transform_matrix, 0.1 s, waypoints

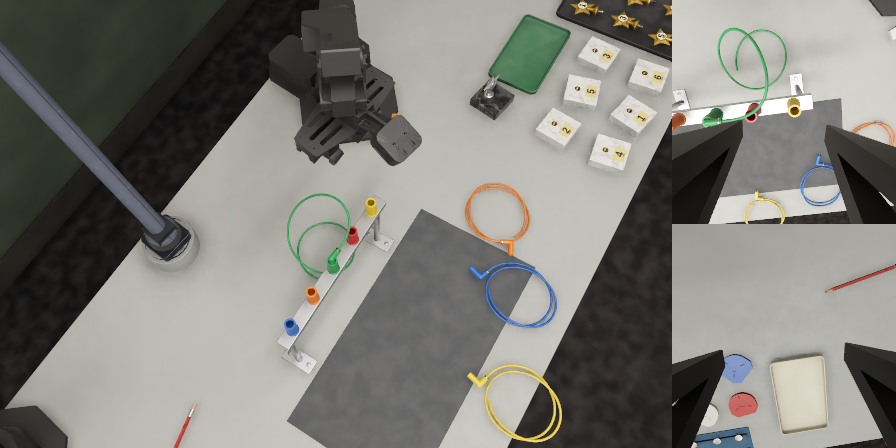R 301 -465 1171, 0 8 -100, -4 100 8, 66. L 277 224 1192, -4 0 -100, 8 100 0, 45. Camera 610 -121 1968, -32 28 -91, 78 63 -7
right matrix: -0.999 -0.043 -0.005 0.301 -0.043 0.996 0.075 -0.465 0.002 0.075 -0.997 1.171; gripper: 0.066
left matrix: -0.996 0.080 -0.036 0.277 0.080 0.997 0.000 0.224 0.035 -0.003 -0.999 1.192; gripper: 0.045

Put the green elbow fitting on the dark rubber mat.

right matrix: -0.999 -0.044 -0.005 0.301 -0.044 0.996 0.078 -0.465 0.001 0.078 -0.997 1.171
left matrix: -0.973 0.229 -0.035 0.280 0.229 0.973 0.002 0.212 0.035 -0.006 -0.999 1.182; gripper: 0.033
